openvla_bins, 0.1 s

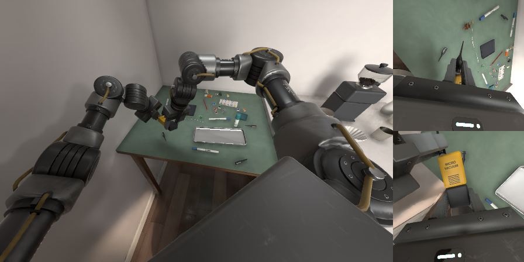R -119 -29 624, -36 59 72, 72 -32 62, 45. L -204 -75 668, 6 21 98, 63 -76 13, 14. Camera 1496, 0 -68 -73

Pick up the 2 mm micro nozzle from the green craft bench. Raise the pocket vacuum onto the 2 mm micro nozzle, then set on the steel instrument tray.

128 128 128 128 128 128 82 128 128 128 128 128 130 1
